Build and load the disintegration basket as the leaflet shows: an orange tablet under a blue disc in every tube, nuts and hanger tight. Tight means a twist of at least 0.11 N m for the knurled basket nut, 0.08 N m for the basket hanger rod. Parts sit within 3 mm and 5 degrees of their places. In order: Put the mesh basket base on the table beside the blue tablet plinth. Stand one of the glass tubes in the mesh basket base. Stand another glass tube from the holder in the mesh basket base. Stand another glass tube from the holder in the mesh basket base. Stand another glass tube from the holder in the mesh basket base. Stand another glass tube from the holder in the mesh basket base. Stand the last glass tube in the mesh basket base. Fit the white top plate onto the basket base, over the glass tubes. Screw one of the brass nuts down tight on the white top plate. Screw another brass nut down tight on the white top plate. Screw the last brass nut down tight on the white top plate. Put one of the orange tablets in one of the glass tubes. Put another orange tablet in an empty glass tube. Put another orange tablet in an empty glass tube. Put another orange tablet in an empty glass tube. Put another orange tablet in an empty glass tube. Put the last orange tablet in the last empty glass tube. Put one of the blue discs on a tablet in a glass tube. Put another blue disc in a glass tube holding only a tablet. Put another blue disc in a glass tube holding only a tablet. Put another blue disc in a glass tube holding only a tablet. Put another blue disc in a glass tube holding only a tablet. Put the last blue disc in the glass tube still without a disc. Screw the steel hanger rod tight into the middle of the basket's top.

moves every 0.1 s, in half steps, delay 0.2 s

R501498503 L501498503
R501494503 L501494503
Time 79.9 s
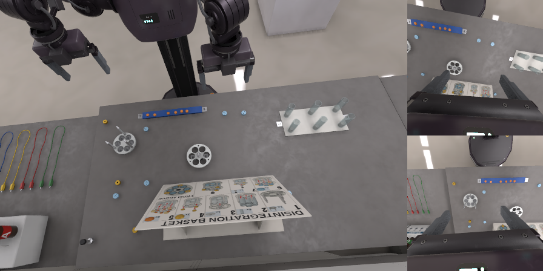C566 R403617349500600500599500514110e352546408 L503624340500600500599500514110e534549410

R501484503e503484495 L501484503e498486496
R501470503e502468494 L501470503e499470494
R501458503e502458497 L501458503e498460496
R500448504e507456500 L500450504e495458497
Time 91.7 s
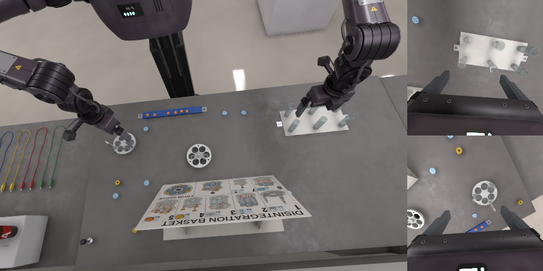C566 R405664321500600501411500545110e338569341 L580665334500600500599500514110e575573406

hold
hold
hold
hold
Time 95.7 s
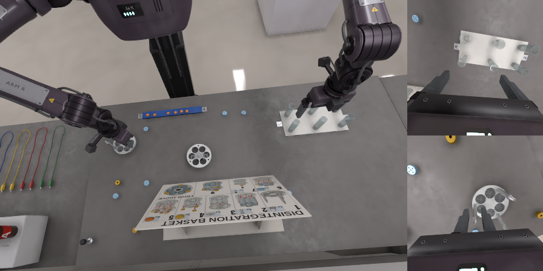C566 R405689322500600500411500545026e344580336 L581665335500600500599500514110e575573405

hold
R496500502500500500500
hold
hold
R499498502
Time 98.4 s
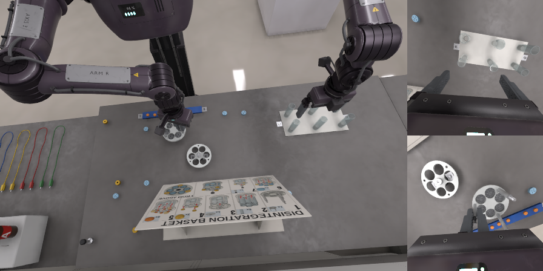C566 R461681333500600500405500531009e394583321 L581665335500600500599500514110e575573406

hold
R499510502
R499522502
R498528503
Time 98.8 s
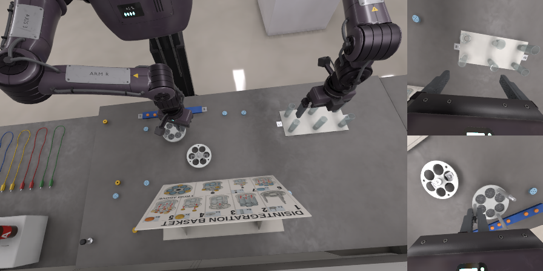C566 R461681333500600500405500531009e394583321 L580665335500600500599500514110e575573406

R496526502
R496520502
R496512502
hold
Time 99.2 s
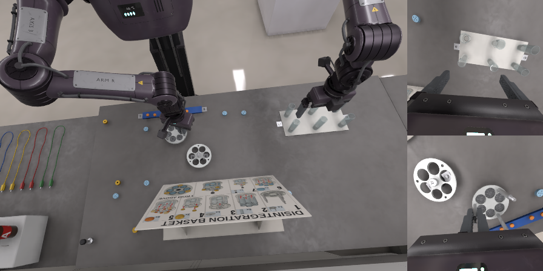C566 R461688333500600500405500531009e395587322 L581665335500600500599500514110e575573406

hold
R499498502500500500514
hold
hold
hold
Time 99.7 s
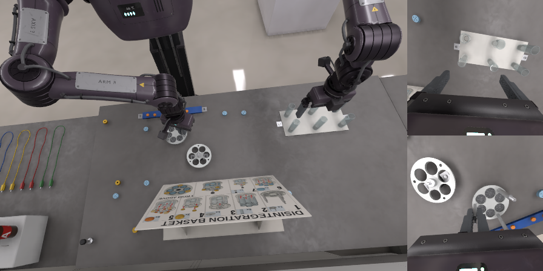C566 R461689333500600500405500531009e396587322 L581665335500600500599500514110e575573406

L501498503500502500460
R496486502 L510502504500510500460
R496466502e499476497 L526506504500520500460
R497436501e493460496 L555512507500538500500
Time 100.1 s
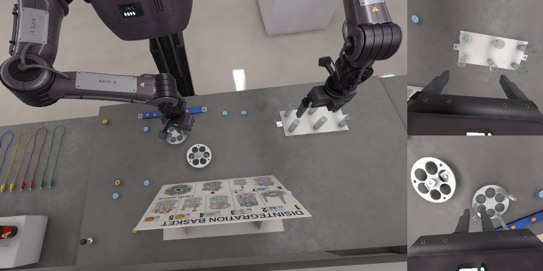C566 R461688333500600500405500531023e395587322 L582665335500600500599500511110e575573405

R489418498e482452495 L581520511500556500460
R454430487e454442497 L596526513499568497460e498514473
R415454477e421440502 L601526512499574497471
R393474470e404458510 L595524511500572500500
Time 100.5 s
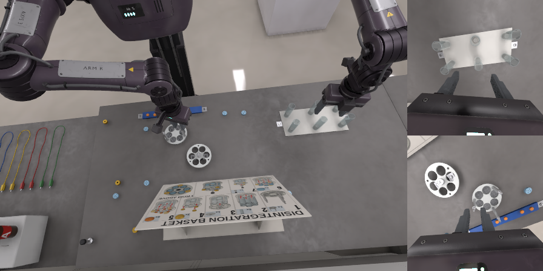C566 R457673331500600500405500531023e389576321 L599670337500600500596500471054e575574402

R387488466e397478517 L586518510498564499500e489520443
R385492465 L562512506499546497500e486526451
R388492467 L536510506499528497500
R389492470 L517504504498514499500
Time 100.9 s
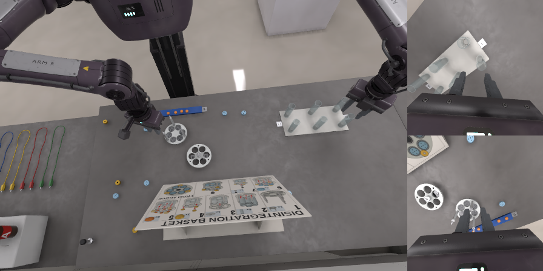C566 R436669325500600500405500531023e371570323 L617674339499600500575501434040e573576394

R389492470
R388492467
R387492466
R387492466
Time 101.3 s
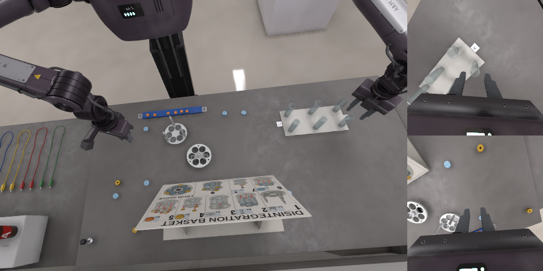C566 R408668316500600500405500531023e344568337 L620676339500600500568500427040e572579390

R388492467
R394492469
R407494472
R432496480
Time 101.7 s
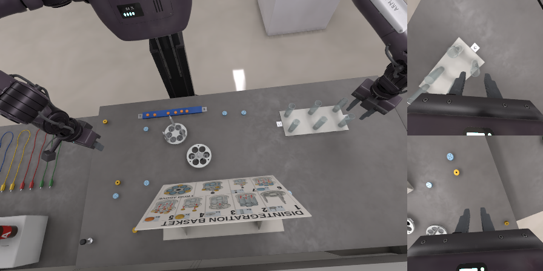C566 R387666309501600500405500531023e332569348 L620676339500600500568500427040e572579390

R457496489
R480498494
hold
hold
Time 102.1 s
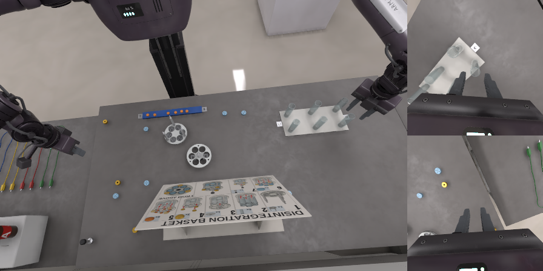C566 R373665305500600500405500531023e326571356 L620676339500600500568500427040e572579390

hold
R498498503
hold
hold
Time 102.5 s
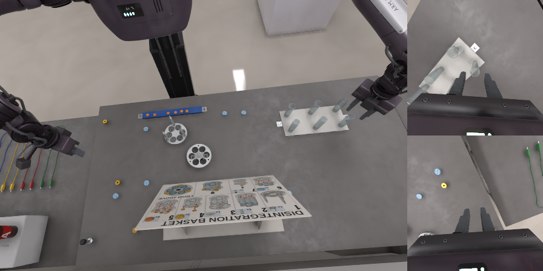C566 R374665305500600500405500531023e326571356 L620676339500600500568500427040e572579390

L495498504
hold
hold
hold
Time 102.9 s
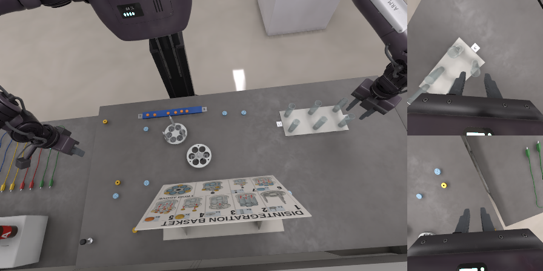C566 R374665305500600500405500531023e326571356 L620676339500600500568500427040e572579390

L499510502
L500526500
L499546502
L499560502
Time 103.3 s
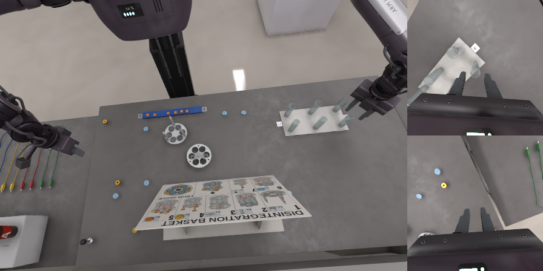C566 R374665305500600500405500531023e326571356 L620678339500600500568500427040e572579390

L499552502
L496532502
L498512503
hold
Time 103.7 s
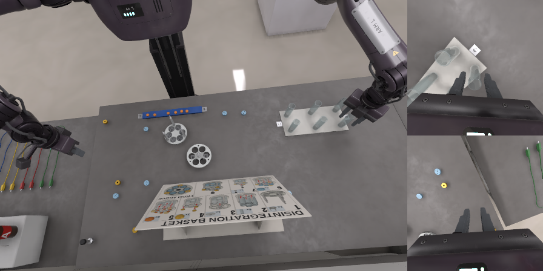C566 R374665305500600500405500531023e326571356 L620690339500600500568500427040e570586385

L496498502
L496498502501500498481
hold
hold
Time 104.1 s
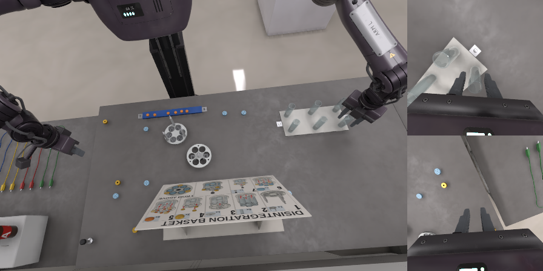C566 R374665305500600500405500531023e326571356 L620691339500600500568500427040e570586385

hold
hold
hold
hold
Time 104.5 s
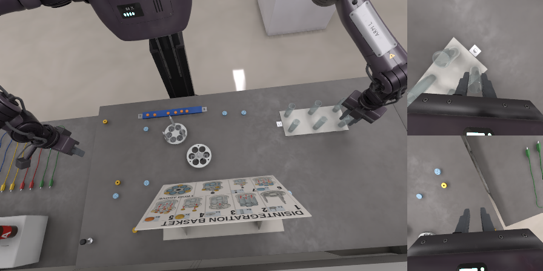C566 R374665305500600500405500531023e326571356 L620691339500600500568500427025e570586384

L497496501500500500495
hold
L498498503
hold
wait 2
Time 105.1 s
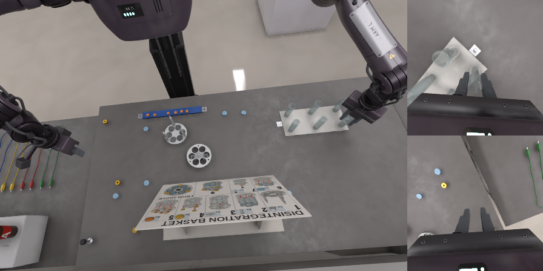C566 R374665305500600500405500531023e326571356 L620691339500600501568500427025e570587384

L496480502
L496458502
L496426502
L489398502
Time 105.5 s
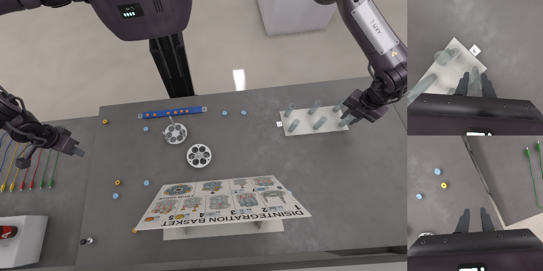C566 R374665305500600500405500531023e326571356 L620688339500600500568500427025e570586385

L462394504500506500500
L429410504500514500500
L400444505502518501500
L379476504502522501500
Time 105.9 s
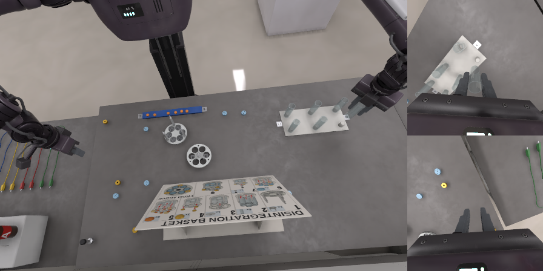C566 R374665305500600500405500531023e326571356 L613666339501600500564499424025e574575400

L370492503499524502500
L369496505499522502500
L371498506502522501500
L371500506502524501500e498494496
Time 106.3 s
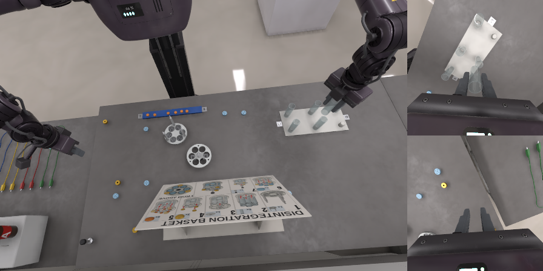C566 R374665305500600500405500531023e326571356 L585662339501600499551499414025e575577411

L369500505501524503500e498492485
L369500505501524503500e498490473
L369500505502524501500e497490456
L369498505502524501500e494482442
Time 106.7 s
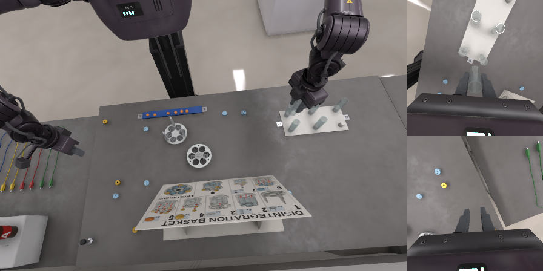C566 R373665305500600500405500531023e326570356 L557662340501600500534500406025e575575409

L371500506501522503500
L372498504499522502500
L371500506500524500500
L371500506501524503500e462480395
